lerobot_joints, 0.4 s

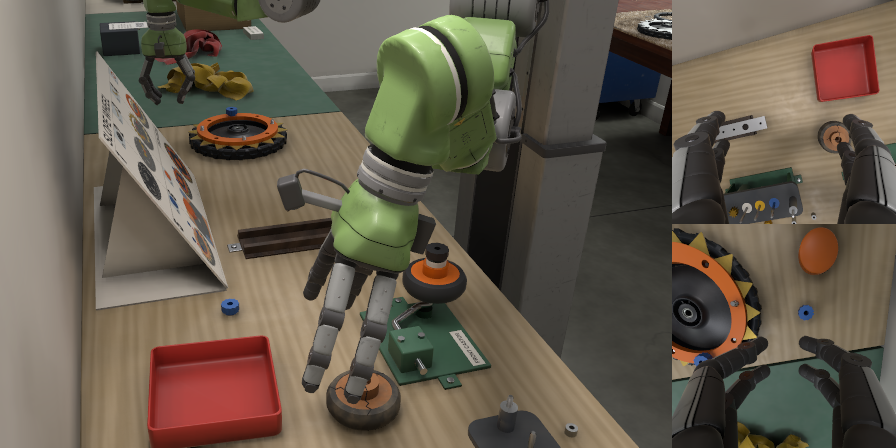R joints 42 23 16 59 139 120 107, 458 -534 917, 0 0 -100, 99 -16 0, 34, tips 19 -25 146, 18 25 147, -18 25 146, -18 -25 147. L joints 54 12 12 101 137 148 148, 399 527 1030, 32 -1 -95, -26 -96 -8, 126, tips 18 74 147, 18 -74 147, -18 -74 147, -18 74 147. Torso joints 845. Base. Camera 556 1039 1438, -26 -84 -48, -96 29 1
{"right_j1.pos": 41.7, "right_j2.pos": 22.6, "right_j3.pos": 16.0, "right_j4.pos": 58.6, "right_j5.pos": 138.8, "right_j6.pos": 120.1, "right_j7.pos": 106.7, "right_grip.pos": 27, "right_thumb_x.pos": 18.8, "right_thumb_y.pos": -24.8, "right_thumb_z.pos": 146.3, "right_index_x.pos": 18.4, "right_index_y.pos": 24.7, "right_index_z.pos": 146.5, "right_middle_x.pos": -18.4, "right_middle_y.pos": 25.2, "right_middle_z.pos": 146.4, "right_ring_x.pos": -18.4, "right_ring_y.pos": -24.9, "right_ring_z.pos": 146.6, "left_j1.pos": 54.5, "left_j2.pos": 11.8, "left_j3.pos": 11.7, "left_j4.pos": 100.8, "left_j5.pos": 137.0, "left_j6.pos": 147.6, "left_j7.pos": 148.1, "left_grip.pos": 100, "left_thumb_x.pos": 18.4, "left_thumb_y.pos": 74.0, "left_thumb_z.pos": 146.6, "left_index_x.pos": 18.4, "left_index_y.pos": -74.1, "left_index_z.pos": 146.5, "left_middle_x.pos": -18.4, "left_middle_y.pos": -74.1, "left_middle_z.pos": 146.5, "left_ring_x.pos": -18.4, "left_ring_y.pos": 74.1, "left_ring_z.pos": 146.5, "t1.pos": 844.6, "forward.pos": 0.0, "left.pos": 0.0, "turn_left.pos": 0.0}

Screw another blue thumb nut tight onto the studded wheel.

{"right_j1.pos": 39.3, "right_j2.pos": 22.3, "right_j3.pos": 18.3, "right_j4.pos": 55.2, "right_j5.pos": 140.0, "right_j6.pos": 118.2, "right_j7.pos": 69.2, "right_grip.pos": 26, "right_thumb_x.pos": 18.8, "right_thumb_y.pos": -24.9, "right_thumb_z.pos": 146.3, "right_index_x.pos": 18.4, "right_index_y.pos": 25.5, "right_index_z.pos": 146.4, "right_middle_x.pos": -18.4, "right_middle_y.pos": 25.3, "right_middle_z.pos": 146.3, "right_ring_x.pos": -18.4, "right_ring_y.pos": -25.0, "right_ring_z.pos": 146.0, "left_j1.pos": 54.5, "left_j2.pos": 11.7, "left_j3.pos": 11.8, "left_j4.pos": 100.9, "left_j5.pos": 136.9, "left_j6.pos": 147.7, "left_j7.pos": 148.0, "left_grip.pos": 100, "left_thumb_x.pos": 18.4, "left_thumb_y.pos": 74.0, "left_thumb_z.pos": 146.6, "left_index_x.pos": 18.4, "left_index_y.pos": -74.1, "left_index_z.pos": 146.5, "left_middle_x.pos": -18.4, "left_middle_y.pos": -74.1, "left_middle_z.pos": 146.5, "left_ring_x.pos": -18.4, "left_ring_y.pos": 74.1, "left_ring_z.pos": 146.5, "t1.pos": 844.6, "forward.pos": 0.1, "left.pos": 0.0, "turn_left.pos": 0.0}
